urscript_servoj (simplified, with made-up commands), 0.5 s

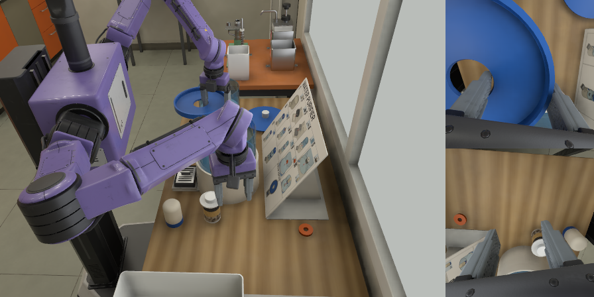R joints 150 71 38 117 -38 -108 -25, 429 -334 251, 0 0 -100, -99 -12 0, 58. L joints 149 32 30 124 -37 -63 -42, 412 177 186, 1 0 -100, 92 -39 0, 74. Torso joints 678. Base. Camera 394 -883 850, 2 77 -63, 100 -7 -5
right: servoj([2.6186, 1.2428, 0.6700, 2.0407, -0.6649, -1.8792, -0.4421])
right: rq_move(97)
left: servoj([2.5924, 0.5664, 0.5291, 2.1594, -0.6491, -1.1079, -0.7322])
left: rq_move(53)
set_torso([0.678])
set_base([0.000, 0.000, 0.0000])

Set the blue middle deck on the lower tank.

right: servoj([2.6182, 1.2429, 0.6702, 2.0398, -0.6653, -1.8789, -0.4431])
left: servoj([2.6497, 0.4200, 0.7174, 1.9308, -0.2955, -1.3763, -0.7003])
left: rq_move(80)
set_base([0.000, 0.000, -0.0001])
